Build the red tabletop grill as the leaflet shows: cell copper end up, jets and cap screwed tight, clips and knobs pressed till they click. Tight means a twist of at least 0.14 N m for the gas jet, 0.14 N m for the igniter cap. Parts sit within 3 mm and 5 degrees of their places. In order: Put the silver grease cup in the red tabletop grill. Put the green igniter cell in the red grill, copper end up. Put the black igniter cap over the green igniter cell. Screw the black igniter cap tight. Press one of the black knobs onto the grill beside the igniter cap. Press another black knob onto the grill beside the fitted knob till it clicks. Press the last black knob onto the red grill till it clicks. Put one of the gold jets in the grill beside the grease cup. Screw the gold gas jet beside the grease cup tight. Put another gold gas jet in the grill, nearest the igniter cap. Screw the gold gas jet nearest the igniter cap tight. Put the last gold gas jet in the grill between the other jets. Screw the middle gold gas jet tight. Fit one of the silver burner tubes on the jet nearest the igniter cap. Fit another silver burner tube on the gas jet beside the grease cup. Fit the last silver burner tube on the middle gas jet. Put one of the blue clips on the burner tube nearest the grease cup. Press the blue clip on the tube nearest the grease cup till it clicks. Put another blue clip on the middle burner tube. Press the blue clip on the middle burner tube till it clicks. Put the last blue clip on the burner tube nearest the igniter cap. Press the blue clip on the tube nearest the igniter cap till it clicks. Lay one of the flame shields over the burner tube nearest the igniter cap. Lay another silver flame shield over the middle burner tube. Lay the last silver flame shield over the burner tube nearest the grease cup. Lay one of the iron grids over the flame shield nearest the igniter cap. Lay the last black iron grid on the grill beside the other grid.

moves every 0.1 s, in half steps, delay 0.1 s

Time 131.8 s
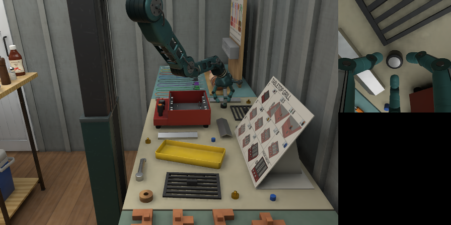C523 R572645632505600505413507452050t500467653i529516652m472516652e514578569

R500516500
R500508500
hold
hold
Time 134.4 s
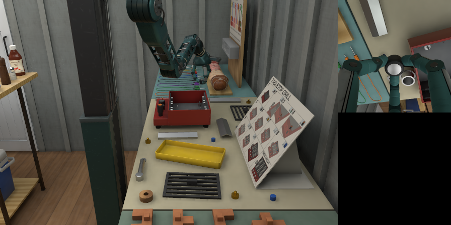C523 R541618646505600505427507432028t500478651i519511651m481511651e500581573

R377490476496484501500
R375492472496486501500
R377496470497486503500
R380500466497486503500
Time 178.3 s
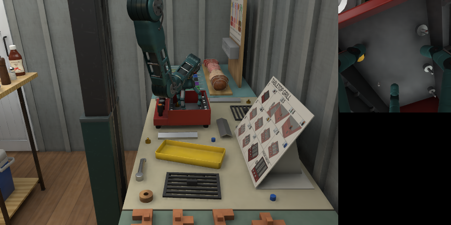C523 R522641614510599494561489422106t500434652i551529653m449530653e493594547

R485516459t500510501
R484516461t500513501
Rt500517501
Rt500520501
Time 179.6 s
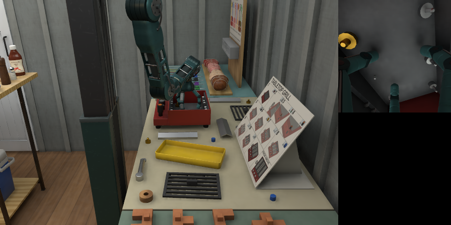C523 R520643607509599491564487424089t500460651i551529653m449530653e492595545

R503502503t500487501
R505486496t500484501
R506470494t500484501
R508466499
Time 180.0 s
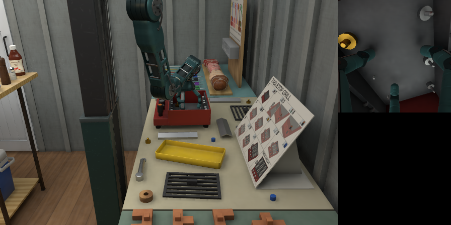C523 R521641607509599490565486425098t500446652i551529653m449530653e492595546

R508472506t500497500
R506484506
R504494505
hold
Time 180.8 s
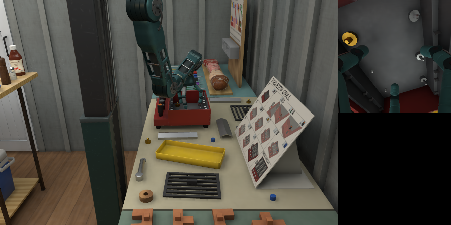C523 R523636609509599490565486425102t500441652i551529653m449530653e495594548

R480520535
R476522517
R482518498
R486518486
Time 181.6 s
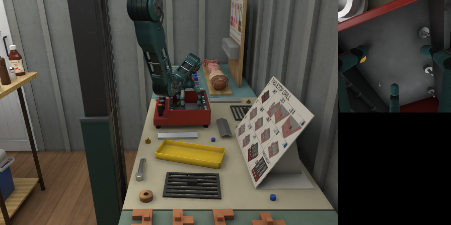C523 R521641615510599493563488423103t500440652i551529653m449530653e494593549

R485518463t500504501
R484516461t500507501
R483516459t500509501
R482516462t500513501
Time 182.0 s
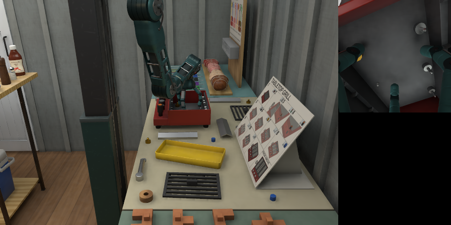C523 R522641613510599494561490421107t500433652i551529653m449530653e493594547

R481516464t500516502
Rt500519502
Rt500521501
Rt500523501
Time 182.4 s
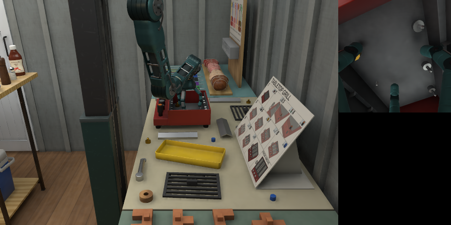C523 R522641612510599495560490420109t500430652i551529653m449530653e492595546

R484516466t500525501
R485516463t500527500
Rt500528500
Rt500513499
R499506492t500502500
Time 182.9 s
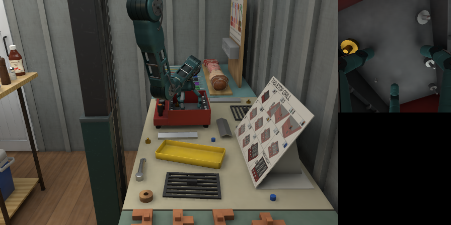C523 R521643608508599492562488422093t500454652i551529653m449530653e492595545

Rt500495501
Rt500492501
Rt500488501
Rt500485501
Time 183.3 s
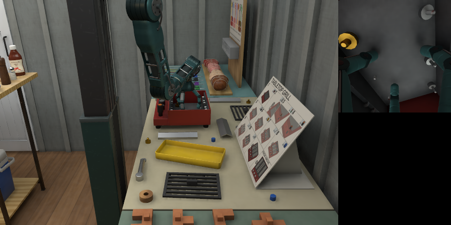C523 R520643608509599490565487425091t500457651i551529653m449530653e492595545

Rt500483501
Rt500484501
Rt500485501
R500506500t500500501i498499500m502499500
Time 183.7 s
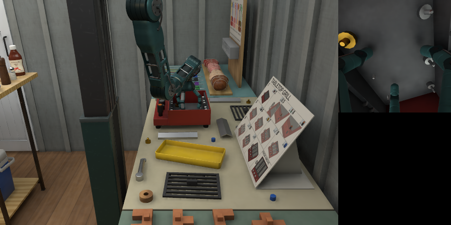C523 R521642607509599491565487425098t500447652i551529653m449530653e492595545

R501492497t500509501i494496500m507496500
R502474495t500509500i490494500m510494500
R505454496t500510500i490494500m510494500
R504442499t500511500i490494500m510494500
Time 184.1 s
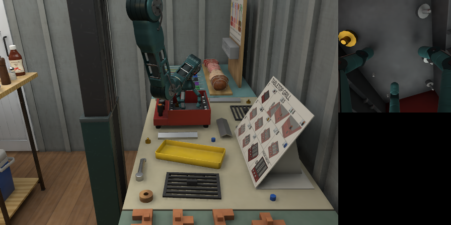C523 R521640607509599490565487425087t500451653i546527653m454526653e492595545

R500426500t500512500i490494500m510494500
R501414496502504499500t500513500i489494500m511494500
R515420476515520499500t500513499i489494499m511494499
R531440451527538497500t500513499i489493499m511493499
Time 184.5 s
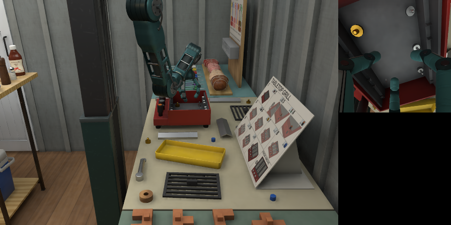C523 R521625606510599491564487424059t500465653i534520653m466519653e495594549

R545460424527540497500t500506500i489494500m511494500
R549474410520534497500t500505500i490494500m510494500
R544484414515526499500t500504500i496498500m504498500
R535492432508520499500t500502499i498499499
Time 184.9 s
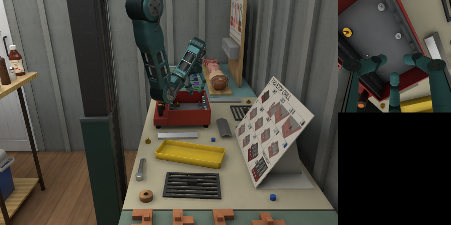C523 R529615593511599506543500410032t500476653i521512653m479512653e492596537

R520498461504512499500t500506498i493496497m507496497
Rt500501500i498499500m502499500
Rt500503499i495497498m505497498
Rt500508497i490494495m510494495
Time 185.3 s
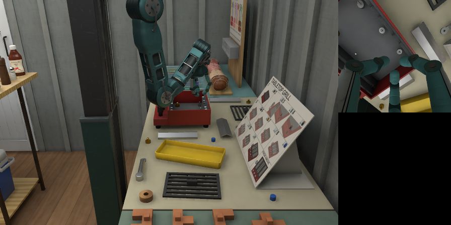C523 R534614584512599509534505406021t500481651i516509651m484509651e489597532

Rt500499501i502501501m498501501
B494500495
B484500487
B472501477
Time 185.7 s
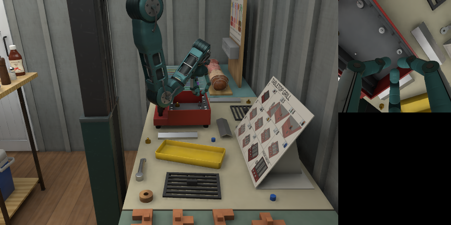C523 R534614583512599509533504406021t500481652i516509652m484509652e487597532

R493496498t500499500 B461501468
R490496497500502500500 B451502461
B443502454
B437503449
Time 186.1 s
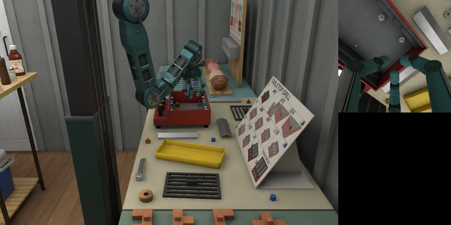C523 R524614577512599508524504403024t500480652i518510652m482510652e475597530

R501500502 B433503445
B431503443
B432503443
B435503444
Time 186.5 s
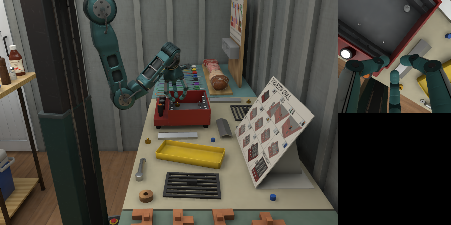C523 R504614569513599506508505400024t500480652i518510652m482510652e448597530

B440503448
B447502455
B456502464
B467501472
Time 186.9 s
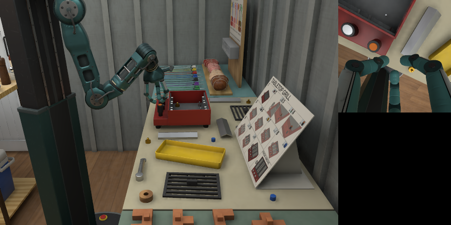C523 R484614564514599503493504400025t500480652i518510652m482510652e423597534

B478501482
B489501492
R506502500
hold
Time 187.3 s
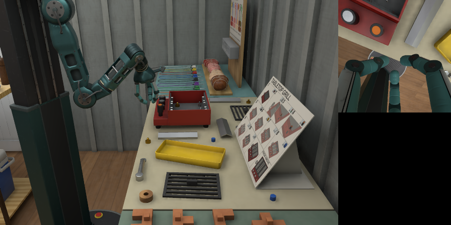C523 R475614563515599503488504401025t500480652i518510652m482510652e413597536

hold
hold
hold
R497516477500504503500 B500500500
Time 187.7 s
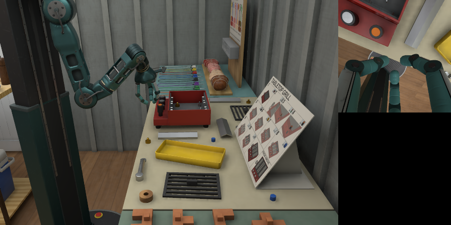C523 R477614563514599503488504401025t500480652i518510652m482510652e414597536

R496534452500508506500
R494548431497512509500
R493554421497514511500
R490554421499514510500
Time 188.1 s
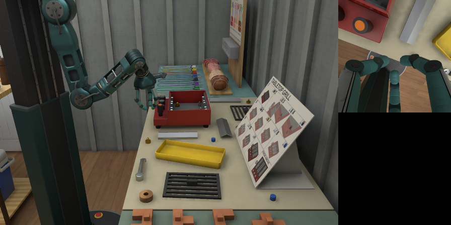C523 R475620555511599502482504402025t500480652i518510652m482510652e410598535

R490552427499512510500
R493548441497510509500
R494544455497508509500
R497540475499504507500
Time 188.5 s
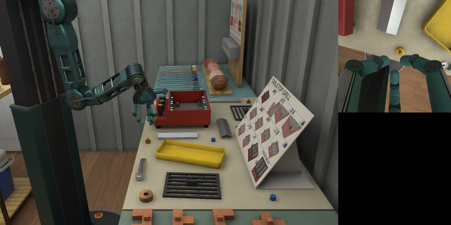C523 R473632538503600500473501404025t500480652i518510652m482510652e407598533

R498534490
R500520497
hold
R500500500
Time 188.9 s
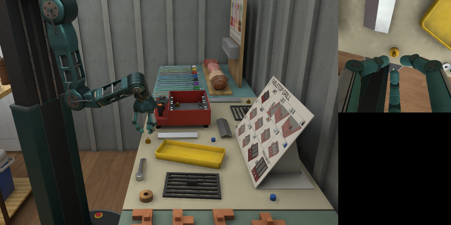C523 R473638536500600500472500404025t500480652i518510652m482510652e406598533

hold
R501504501
R501522501
R503540503
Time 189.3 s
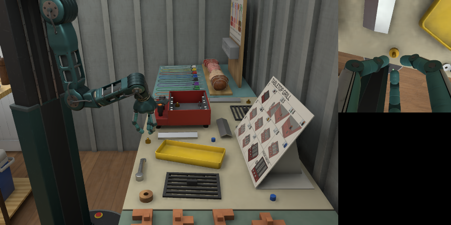C523 R473639536500600500472500404025t500480652i518510652m482510652e406598533

R503542503
R501534501
R500526500
R499518501
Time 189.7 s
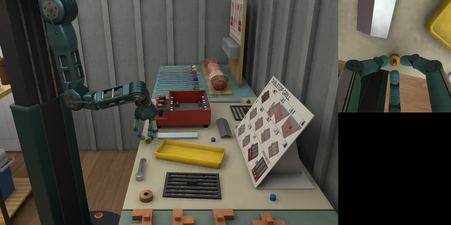C523 R473647536500600500472500404025t500480652i518510652m482510652e405598534

hold
R500502500
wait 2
R500500500499500501500t500502500i498499500m502499500
Rt500505500i496498500m504498500
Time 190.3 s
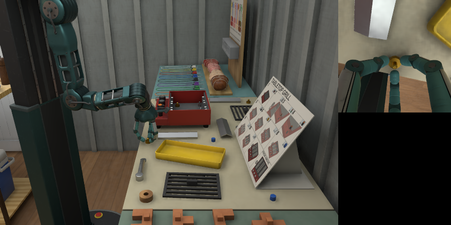C523 R473648536500600500472500404025t500480652i518510652m482510652e404598534

hold
Rt500505500i496498500m504498500
Rt500505500i496498500m504498500
Ri496498500m504498500
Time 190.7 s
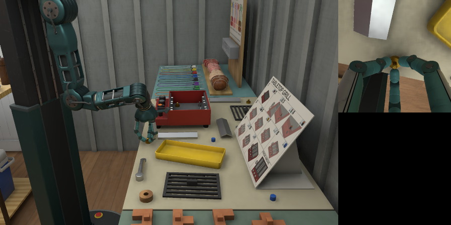C523 R473648536500600499472499404016t500485652i514508652m486508652e405598534

Rt500505500i496498500m505497500
Rt500505500i495497500m505497499
Rt500500499i499500500m506496499
Rt500499499m507496499
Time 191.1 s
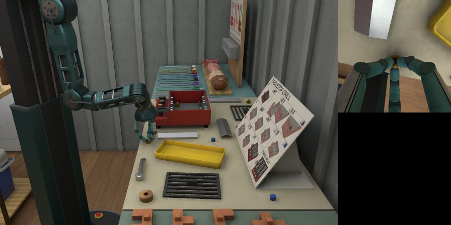C523 R473648536500600500472499404010t500489653i512507653m488507654e405598534

Rt500508496i490494494m510494494
Rt500520490i476486484m522487484
Rt500529482i465480471m533481470
Rt500531479i463479467m536479467
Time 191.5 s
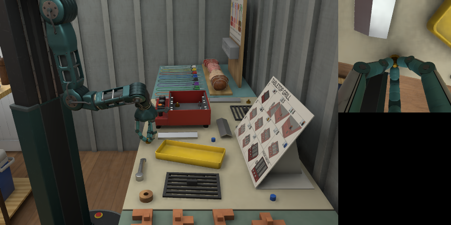C523 R473648536500600499472499404009t500489653i512507654m489506654e405598534

R500500500
R500480500
R500458500500498500500
R501442501497490494500
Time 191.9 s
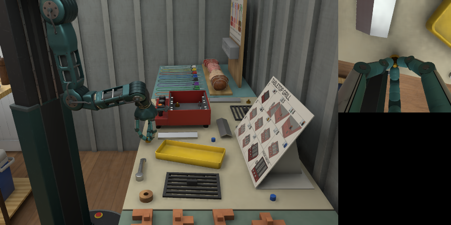C523 R473644536500600499472499404008t500489653i512507654m490506654e405598534

R501440504493482487500
R506452511484466479500
R510468515478454471500
R515480522477448469500
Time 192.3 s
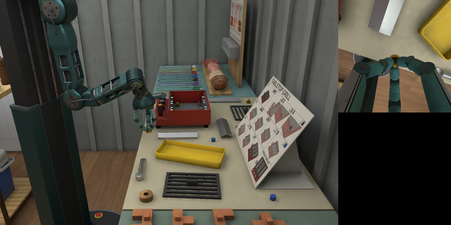C523 R474634538512599492489494401008t500489653i512507654m490506654e405598534

R517486525477446469500
R520488525475444471500
R522488524477444472500
R522486524477444472500
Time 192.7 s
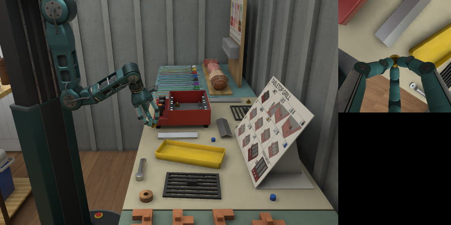C523 R480631543541590486529472408008t500489653i512507654m490506654e400598535

R523486525477444472500
R523486525475444474500
R523486525477444475500
R522484524477444475500
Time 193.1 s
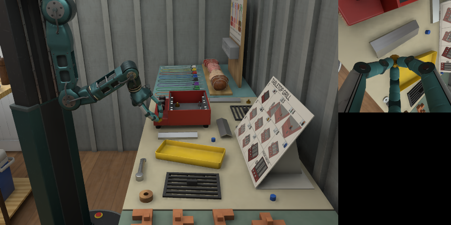C523 R484628548560580491552453429008t500489653i512507654m490506654e398598534

R522484524476442476500
R522482524476442476500
R524480524474442475500
R524480524473444476500
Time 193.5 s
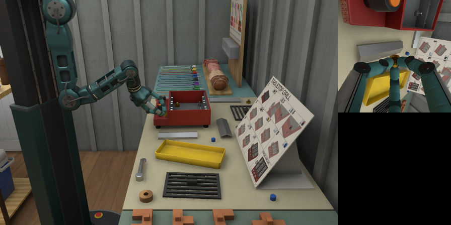C523 R489624553574567506565433464008t500489653i512507654m490506654e398598534

R524480524473442479500
R522480524474442481500
R520480522474442481500
R522482524473442482500
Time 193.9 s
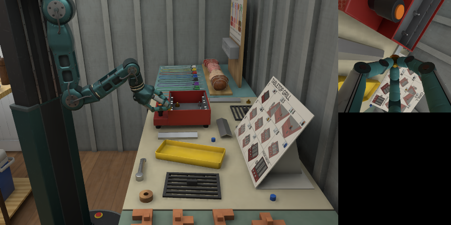C523 R494619559577559526560420505008t500489653i512507654m490506654e401598535

R520484522474446483500
R512490514484464490500
R503496506
R499500501499498499500
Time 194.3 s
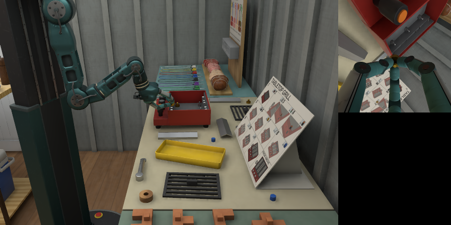C523 R498617563571557542546418534008t500489653i512507654m490506654e406598535

hold
hold
R507496510490476496500
R516494521477452492500
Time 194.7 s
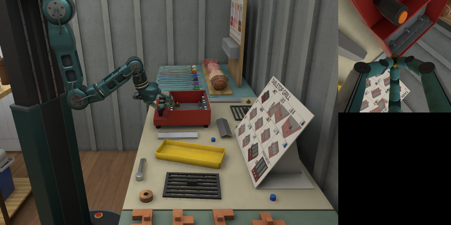C523 R497617563571557542545418535008t500489653i512507654m490506654e406598535

R519496524470442491500
R519498524470440491500
R517496522470440493500
R514494520470440493500
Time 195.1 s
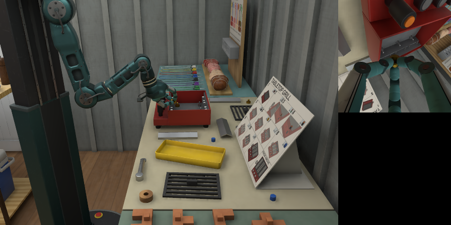C523 R501616568554563557518426565008t500489653i512507654m490506654e414597537

R513494518470442493500
R514496520469442495500
R513494521470440496500
R512494520470440496500
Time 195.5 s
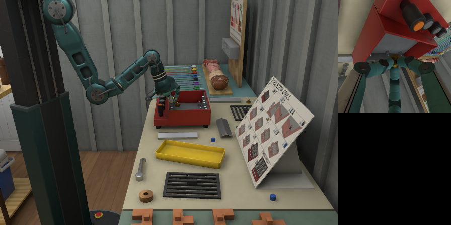C523 R503615572531574560484443580008t500489653i512507654m490506654e425595540

R512494517467442496500
R512494517467442496500
R512494517469442495500
R509496517469442495500
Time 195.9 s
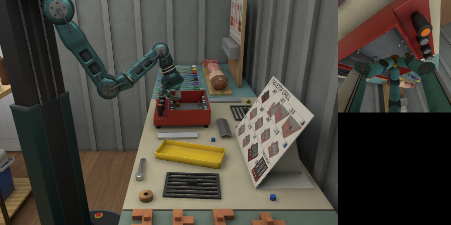C523 R505615576509586550448461576008t500489653i512507654m490506654e435591544

R509498517467442496500
R509500517467442496500
R507506515467442496500
R506512514467442496500
